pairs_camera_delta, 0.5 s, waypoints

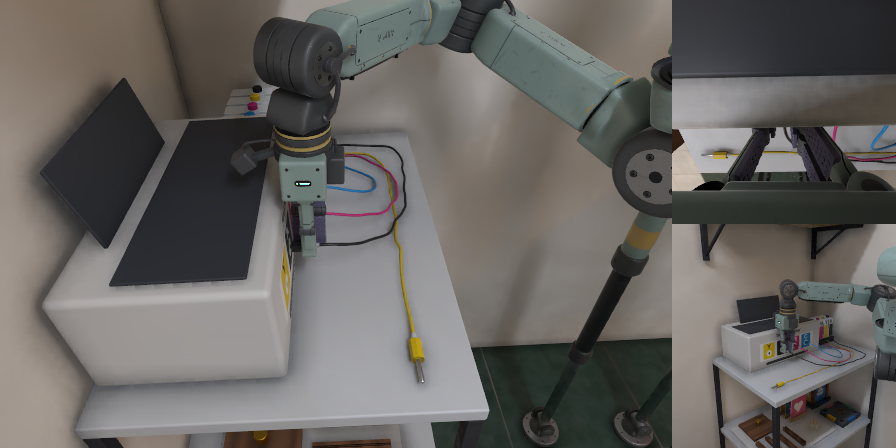R -36 20 616, 1 77 64, 0 -64 77, 14. Camera 479, -5 -77 -63

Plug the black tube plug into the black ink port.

position x=-2 y=+0 z=+0 rotation rx=-0.2 ry=-0.9 rz=+1.2 grip=-14
